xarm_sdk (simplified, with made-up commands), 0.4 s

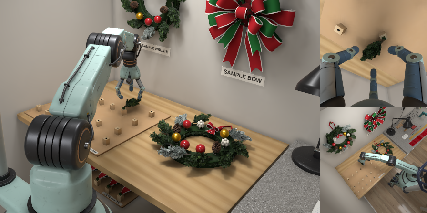R 637 341 99, 10 7 -99, -14 99 6, 77, tips 0 -46 146, 40 23 146, -40 23 147. Base. Camera -390 -549 690, 74 52 -43, 59 -81 3
arm.set_servo_cartesian([637.1, 340.8, 98.9, 176.6, 6.2, -172.5])
arm.set_gripper_position(458)
arm.move_thumb(0.0, -46.4, 146.5)
arm.move_index(39.8, 23.4, 146.4)
arm.move_middle(-40.2, 23.0, 146.5)
base.move(0.0, 0.0, 0.0)

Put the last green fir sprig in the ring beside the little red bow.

arm.set_servo_cartesian([636.7, 349.1, 96.1, 176.6, 6.5, -171.4])
arm.set_gripper_position(459)
arm.move_thumb(0.0, -47.2, 146.1)
arm.move_index(39.8, 23.5, 146.3)
arm.move_middle(-40.7, 22.9, 146.7)
base.move(0.1, 0.1, 0.0)
